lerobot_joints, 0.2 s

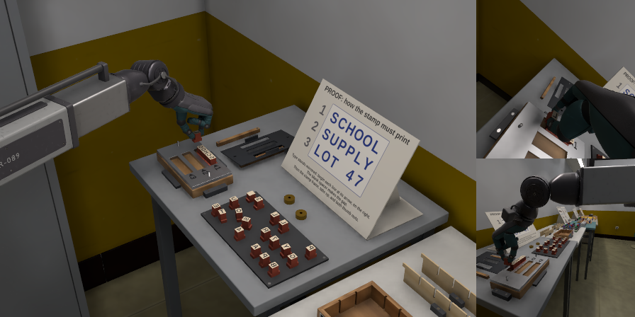R joints -29 87 132 -15 -53 27, 694 325 82, 0 1 -100, 99 12 0, 0, tips 15 37 121, 16 63 122, 7 32 70, -8 29 64, -17 31 57. Torso joints 693. Base. Camera 238 -1026 963, 32 76 -56, 91 -41 -4
{"j1.pos": -28.6, "j2.pos": 87.2, "j3.pos": 132.2, "j4.pos": -15.4, "j5.pos": -53.2, "j6.pos": 27.3, "grip.pos": 0, "thumb_x.pos": 14.9, "thumb_y.pos": 37.1, "thumb_z.pos": 121.2, "index_x.pos": 15.7, "index_y.pos": 62.8, "index_z.pos": 122.1, "middle_x.pos": 7.3, "middle_y.pos": 32.1, "middle_z.pos": 70.0, "ring_x.pos": -7.7, "ring_y.pos": 29.1, "ring_z.pos": 64.3, "little_x.pos": -17.0, "little_y.pos": 31.0, "little_z.pos": 56.7, "t1.pos": 692.7, "forward.pos": 0.0, "left.pos": 0.0, "turn_left.pos": 0.0}

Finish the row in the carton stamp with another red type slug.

{"j1.pos": -28.7, "j2.pos": 85.8, "j3.pos": 133.2, "j4.pos": -15.8, "j5.pos": -51.8, "j6.pos": 27.6, "grip.pos": 0, "thumb_x.pos": 16.2, "thumb_y.pos": 50.3, "thumb_z.pos": 116.0, "index_x.pos": 17.7, "index_y.pos": 49.5, "index_z.pos": 118.8, "middle_x.pos": 7.2, "middle_y.pos": 32.0, "middle_z.pos": 70.4, "ring_x.pos": -8.0, "ring_y.pos": 28.5, "ring_z.pos": 63.3, "little_x.pos": -16.5, "little_y.pos": 31.0, "little_z.pos": 57.5, "t1.pos": 692.8, "forward.pos": 0.0, "left.pos": 0.0, "turn_left.pos": 0.0}
